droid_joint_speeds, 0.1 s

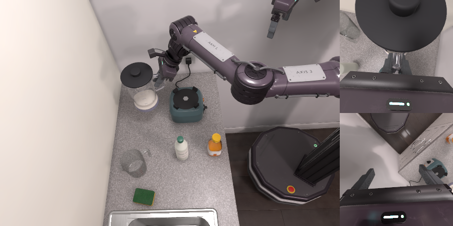R joints 162 -2 -125 105 -27 60 -150, 371 65 409, 0 0 -100, 0 100 0, 110. L joints 94 47 -93 65 -76 -27 -28, 667 448 257, 36 40 -84, 74 -67 0, 16. Torso joints 782. Camera 183 831 977, 40 -35 -85, -76 -64 -10

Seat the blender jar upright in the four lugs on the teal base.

[-0.01, -0.01, 0.00, 0.01, 0.00, -0.02, 0.00, 0.00, 0.18, 0.28, -0.12, 0.80, -0.19, 0.01, 0.31, 1.00, 0.007]
